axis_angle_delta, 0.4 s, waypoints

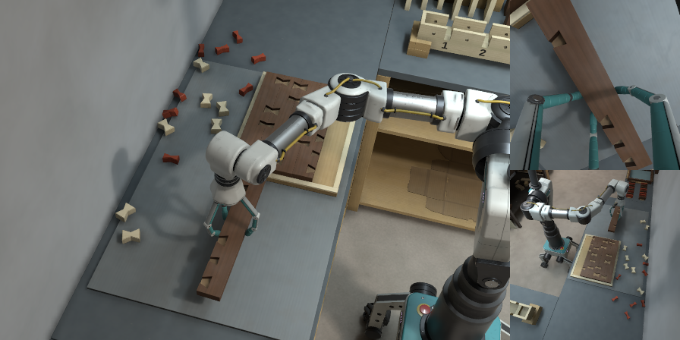R 673 136 880, 0 0 -100, -50 87 0, 59, tips 0 -30 198, 43 25 200, -25 10 197. Base. Camera 389 1027 2259, 15 -61 -78, -96 -27 2

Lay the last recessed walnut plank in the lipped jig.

position: 0.0 -0.5 0.2; rotation: 0.95 0.30 -0.10 0.3; gripper: 4.4; thumb: 0.0 0.8 -0.1; index: -2.2 -1.5 -0.4; middle: 1.2 0.3 -0.2
base: 0.0 -8.2 0.0
